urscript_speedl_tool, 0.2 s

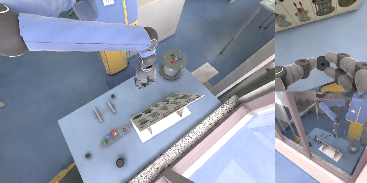R 49 725 394, 0 100 0, -98 0 -18, 13, tips 0 -19 175, 15 17 178, -15 16 177. Base. Camera 922, 0 90 43, 100 0 0

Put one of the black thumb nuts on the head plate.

speedl(in_tool([-0.074, -0.208, -0.096, -0.01, -0.01, -1.24]), a=5)
rq_move(254)
set_thumb([0.000, 0.000, 0.000])
set_index([0.000, 0.000, 0.000])
set_middle([0.000, 0.000, 0.000])
set_base([0.000, 0.000, 0.00])
